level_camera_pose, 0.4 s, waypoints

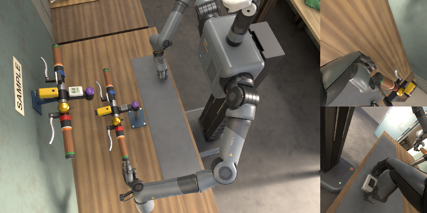R 58 1329 830, 0 100 0, 23 0 -97, 66, tips 17 6 123, 27 88 125, 6 88 125, -13 40 66. L -123 1190 225, -27 0 96, 24 -97 7, 37, tips 17 -20 123, 26 -73 124, 6 -74 124, -13 -41 67. Base. Camera 2210, 3 91 41, 100 -3 0
R515832458500600500523500403066t500500500i500500500m500500500r500500500 L469798306473500596524403507037t500500500i500500500m500500500r500500500 B500500500

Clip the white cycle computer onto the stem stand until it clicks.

R515835458500600500523500403056t500507500i500495500m500495500 L469798306474499596525403506037i501499500m500499500 B500500499
